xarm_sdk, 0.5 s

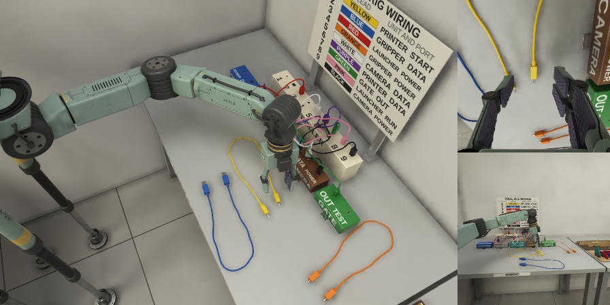R 806 -251 64, -1 -21 -98, 100 -9 1, 56. Base. Camera 523 -655 896, 19 54 -82, 94 -33 0
arm.set_servo_cartesian([806.0, -251.5, 63.8, 179.6, 11.9, 84.7])
arm.set_gripper_position(396)
base.move(0.0, 0.0, 0.0)

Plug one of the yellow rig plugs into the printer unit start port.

arm.set_servo_cartesian([808.0, -250.8, 33.6, 179.5, 11.9, 85.2])
arm.set_gripper_position(226)
